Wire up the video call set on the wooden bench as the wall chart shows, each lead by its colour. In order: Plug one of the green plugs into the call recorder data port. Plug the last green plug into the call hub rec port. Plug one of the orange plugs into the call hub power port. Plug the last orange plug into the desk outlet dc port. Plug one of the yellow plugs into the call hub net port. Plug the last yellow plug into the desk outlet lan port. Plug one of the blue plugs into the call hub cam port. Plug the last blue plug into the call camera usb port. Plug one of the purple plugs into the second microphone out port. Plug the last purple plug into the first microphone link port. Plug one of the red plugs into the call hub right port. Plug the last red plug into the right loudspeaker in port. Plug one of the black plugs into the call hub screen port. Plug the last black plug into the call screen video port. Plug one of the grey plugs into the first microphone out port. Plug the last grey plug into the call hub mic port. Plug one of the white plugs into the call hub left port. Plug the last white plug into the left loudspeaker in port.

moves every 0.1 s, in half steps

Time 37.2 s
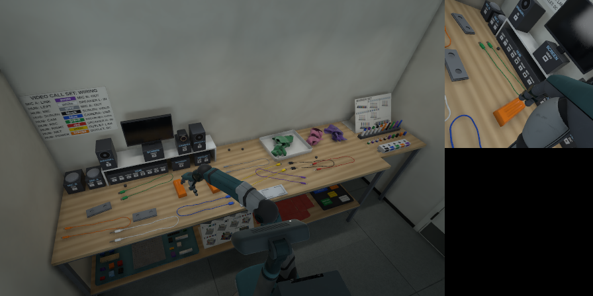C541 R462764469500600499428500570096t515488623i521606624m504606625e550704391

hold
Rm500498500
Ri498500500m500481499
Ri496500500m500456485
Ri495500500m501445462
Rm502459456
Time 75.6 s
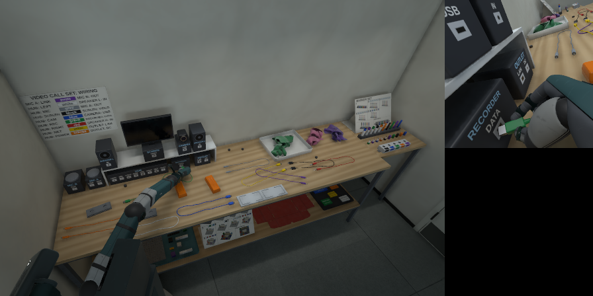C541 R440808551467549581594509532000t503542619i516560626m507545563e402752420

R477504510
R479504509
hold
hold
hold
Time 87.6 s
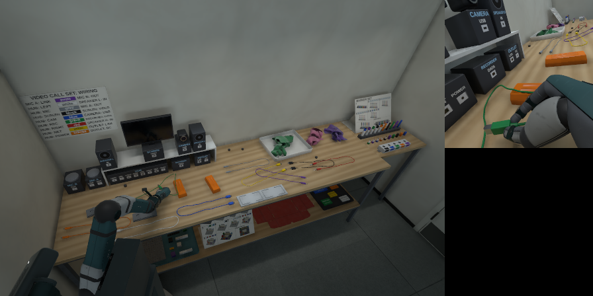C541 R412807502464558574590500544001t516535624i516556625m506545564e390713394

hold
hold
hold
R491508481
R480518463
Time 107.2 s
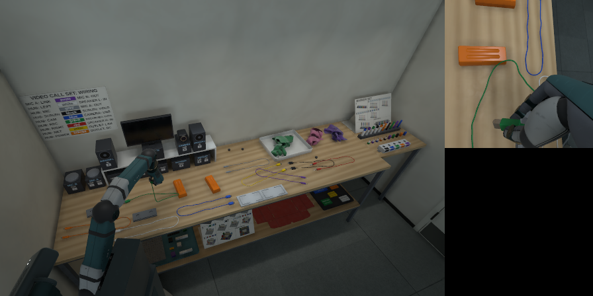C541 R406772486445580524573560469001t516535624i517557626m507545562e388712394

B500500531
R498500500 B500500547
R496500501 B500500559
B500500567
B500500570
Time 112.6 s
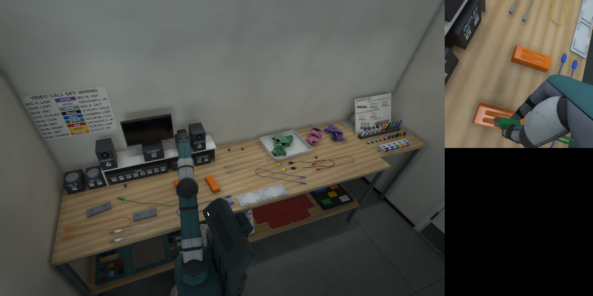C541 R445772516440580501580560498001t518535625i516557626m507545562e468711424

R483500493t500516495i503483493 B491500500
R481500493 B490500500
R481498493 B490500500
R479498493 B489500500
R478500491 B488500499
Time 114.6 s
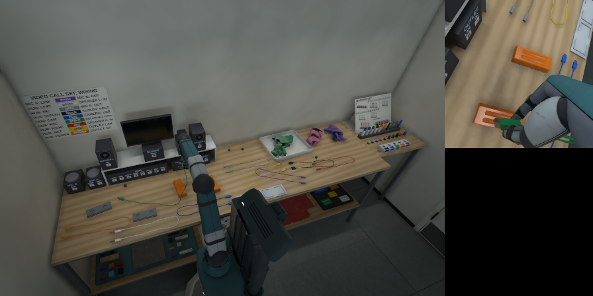C541 R445772516440580501580560499001t517534624i516556626m507545562e485710429

R468500489 B483500499
R468500489t498516494 B482500500
R468500489 B482500500
R468500487 B482500500
R466500487 B482500500
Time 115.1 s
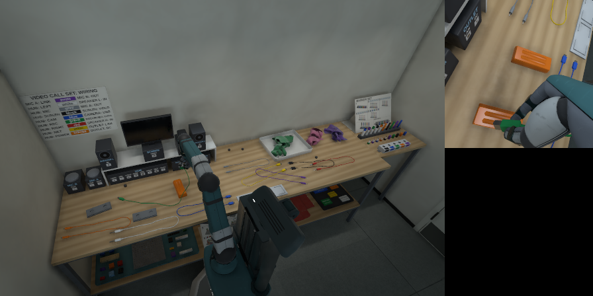C541 R446772517440580501580560499001t515534624i516556626m507545562e491710432

R466500487t502516495 B482500500
R466500487 B482500499
R468500489 B482500499
R468498489 B482500500
R468498489 B482500500
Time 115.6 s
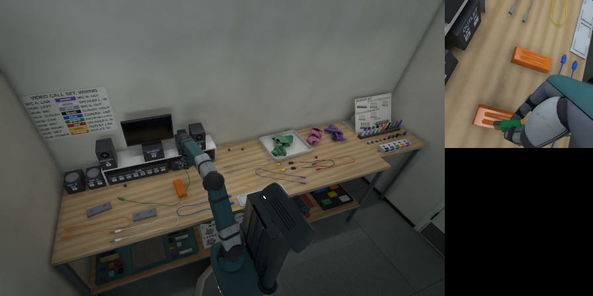C541 R446772517440580501580560499002t514534624i516556626m507545562e497711435

R463500485 B482500500
R466500487 B482500499
R466500487 B482500500
R468500489t503517494 B482500500
R468500489 B482500500
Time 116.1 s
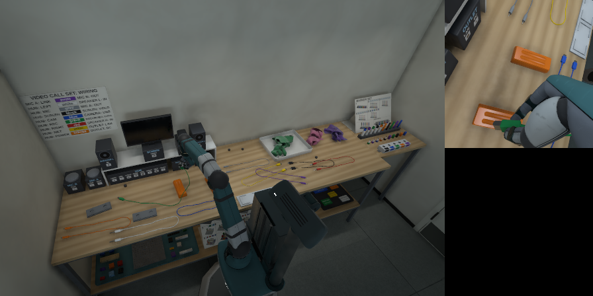C541 R446772517440580501580560499002t514534624i516556626m507545562e502712438

R468500489 B483500499
R468500489 B483500499
R468500487 B483500500
R470500488 B483500500
R470498488 B483500500
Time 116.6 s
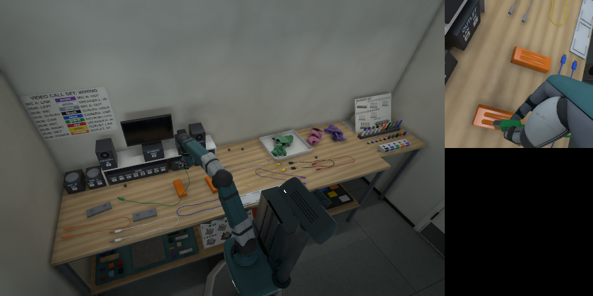C541 R446772517440580501580560498002t515534624i516556626m507545562e507714441

R468500489 B483500500
R470500490 B484500500
R470500490 B485500500
R472500488 B485500499
R472500488 B485500499
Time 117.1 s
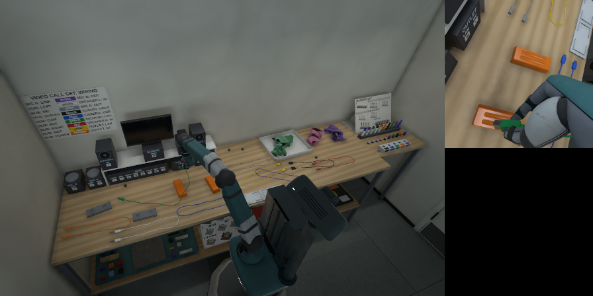C541 R446772517440580501580560498002t515534624i516556626m507545562e511716444

R472498490 B485500500
R472500492 B485500500
R474500492 B486500500
R476500489 B487500500
R476500489 B487500500
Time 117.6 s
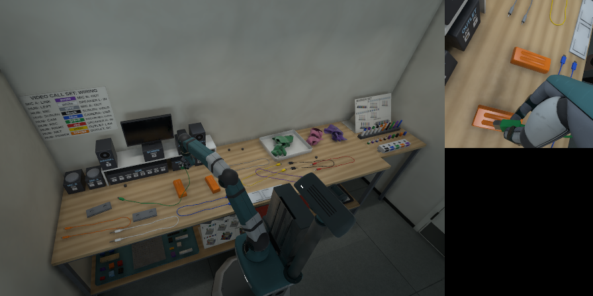C541 R446772517440580501580560498002t515534624i516556626m507545562e514718447

R476500491 B487500500
R479500493 B488500500
R478500491500498500500 B489500500
R478500491 B489500500
R481500495 B489500499
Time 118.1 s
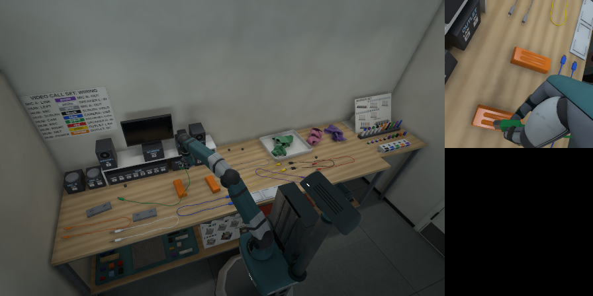C541 R446772517440580501580560499002t515534624i516556626m507545562e517721449

R481500495 B490500499
R483498493 B491500500
R483500493 B491500500
R485500494 B492500500
R487500496 B492500500
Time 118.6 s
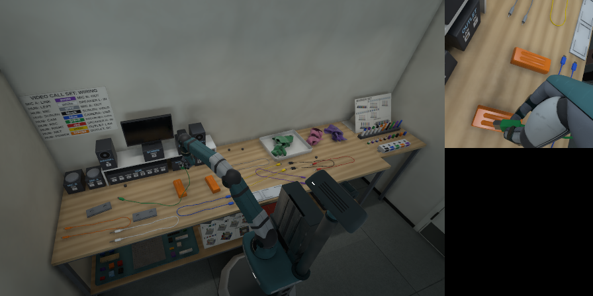C541 R447772517440580501580560499002t515534624i516556626m507545562e518723451

R487500494 B493500500
R487500496 B493500500
R489500496 B494500500
R489500496 B495500500
R493498497 B496500500
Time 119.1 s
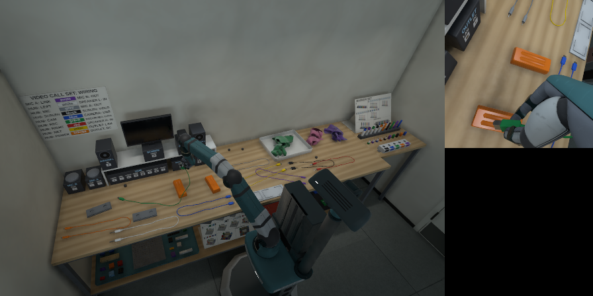C541 R447772517440580501580560499002t515534624i516556626m507545562e520725452

R493500497 B496500500
R494500499 B497500500
R496500499 B497500500
R496500499
Rt503517495
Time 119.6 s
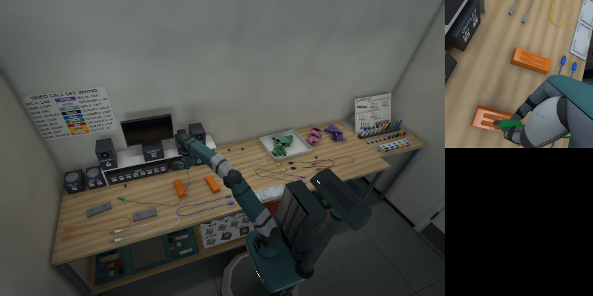C541 R447772517440580501580560499002t515534624i516556626m507545562e520726453

hold
hold
R500500500
hold
hold
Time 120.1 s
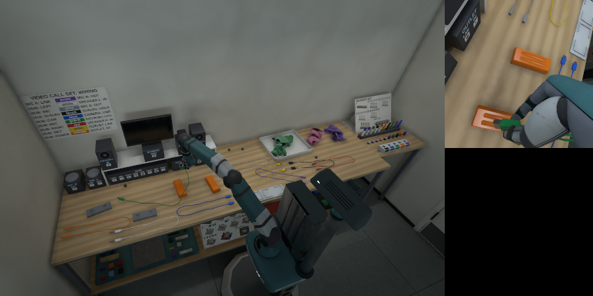C541 R447772517440580501580560499002t516534625i516556626m507545562e520726453

hold
R500520510510510511500
R499542522520522523500
R500552526525528531500
R500556528525530535500
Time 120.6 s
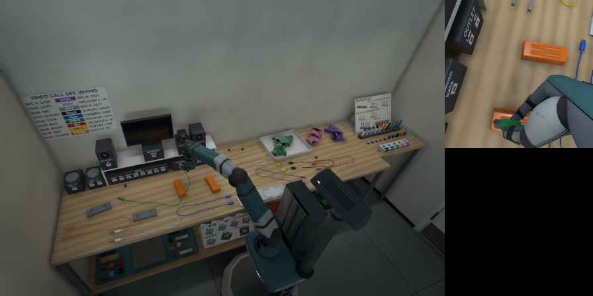C541 R446779521431570517571571497002t516534625i516556626m507545562e526718449

R499558531524530537500
R501558532524530539500
R499560533522530541500
R497560533520528541500
R497560533518526542500
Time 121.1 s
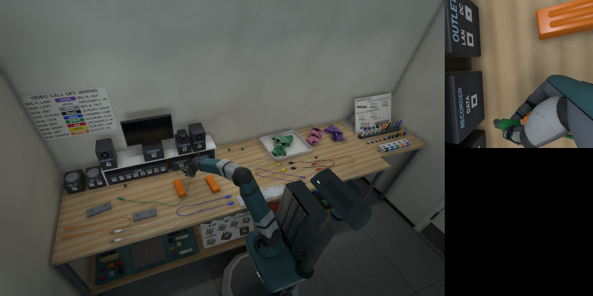C541 R444795532421533551538593499002t516534625i516556626m507545562e530714446

R497560535518524542500
R496556537516520538500
R494548537511516531500
R491538536507512519500
R491530536503506510500
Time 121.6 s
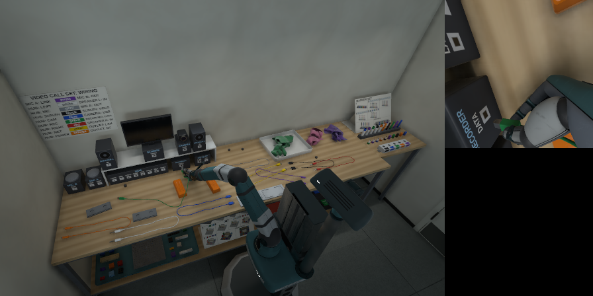C541 R442806542424507565513599505002t516534625i516556626m507545562e526721452

R489524536501504504500
R489518532
R495510519
R499504506500500500500
R502500502
